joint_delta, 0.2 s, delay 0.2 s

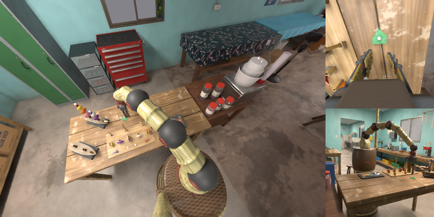R joints -32 57 19 55 0 48 -59, 677 397 85, 0 0 -100, 100 1 0, 48. Torso joints 346. Base. Camera 50 181 1025, 54 -13 -83, -23 -97 1

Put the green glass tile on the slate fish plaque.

R459585460414505540634500 B500500500
